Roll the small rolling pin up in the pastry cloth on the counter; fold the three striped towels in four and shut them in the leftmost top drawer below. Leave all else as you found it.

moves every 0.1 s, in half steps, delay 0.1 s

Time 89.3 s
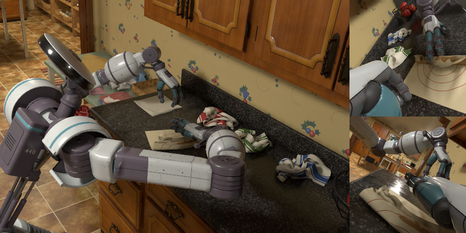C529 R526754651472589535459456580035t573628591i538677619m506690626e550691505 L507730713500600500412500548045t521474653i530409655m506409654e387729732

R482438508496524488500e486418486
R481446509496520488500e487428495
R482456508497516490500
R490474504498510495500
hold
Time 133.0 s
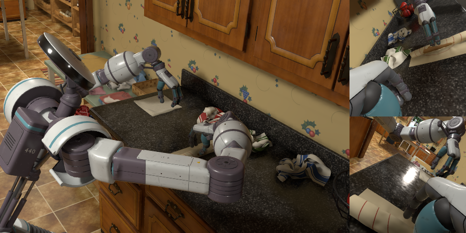C529 R540750637488598517443479579036t521530653i530586655m506587654e548689500 L507730713500600500412500548045t521474653i530409655m506409654e386729732

R506508492527500520500t500499500i500501500m500501500e492536473
R505510493523500518500t500502500i500499500m500499500
R505510493522500515500t500498501i500501501
R504508495520500515500t500501500e493532484
R502508494518500514500t500505499i500497499m500498499e495518487
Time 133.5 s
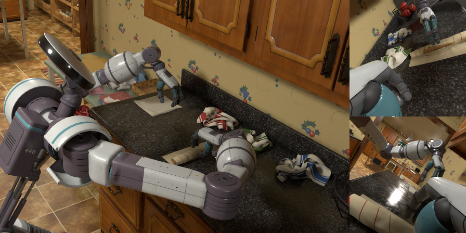C529 R541752636472588540449452571034t521531653i530584655m506586654e546698492 L507730713500600500412500548045t521474653i530409655m506409654e387729732

Rt500501500i500499500m500501500
Rt500499500i500501500m500499500
R499500502t500497501
hold
R500502500
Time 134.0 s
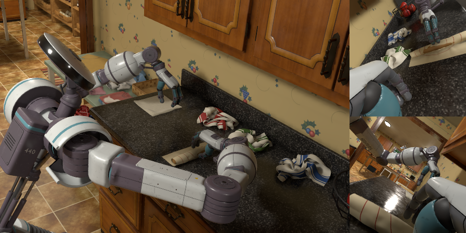C529 R542752635468583545451445568033t521532653i530585655m506585654e545700490 L507730713500600500412500548045t521474653i530409655m506409654e387729732

R500508500
R500514500
R500516500
R500514500
R500510500
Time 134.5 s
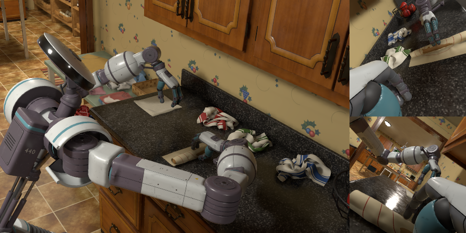C529 R542755635468583545451445568034t521531653i530585655m506585654e545701491 L507730713500600500412500548045t521474653i530409655m506409654e387729732

R500506500m500499501
R499502502492500494500i500498500
R496502505483500489500i500497500
R494502508478500485500
R494502508478500485500i500496500m500497500
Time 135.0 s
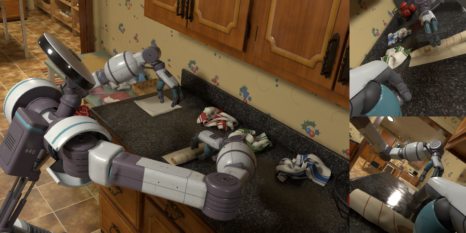C529 R541755636472588539449452571035t521531653i530586655m506586655e546699492 L507730713500600500412500548045t521474653i530409655m506409654e387729732

R494502508478500485500m500497499
R495502507476500484500i500497499
R495500507476500484500
R494496510478500485500i500501500m500501500
R494498510478500485500i500502500
